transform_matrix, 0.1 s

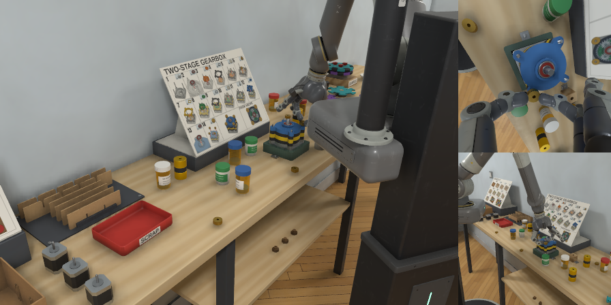R 543 -43 109, 24 5 -97, 95 20 24, 17, tips 0 -23 158, 30 104 173, 0 17 160, -30 98 175. Base. Camera -662 644 647, 85 -29 -44, -32 -95 1
matrix: -0.205 0.950 0.236 0.543 0.979 0.199 0.049 -0.043 -0.001 0.241 -0.971 0.109; gripper: 0.017; thumb: 0.000 -0.023 0.158; index: 0.030 0.104 0.173; middle: 0.000 0.017 0.160; ring: -0.030 0.098 0.175
base: 0.000 0.000 0.000

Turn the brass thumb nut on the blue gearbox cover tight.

matrix: -0.323 0.919 0.228 0.543 0.946 0.314 0.077 -0.043 -0.001 0.241 -0.971 0.109; gripper: 0.020; thumb: 0.000 -0.025 0.158; index: 0.030 0.105 0.173; middle: 0.000 0.019 0.160; ring: -0.030 0.099 0.175
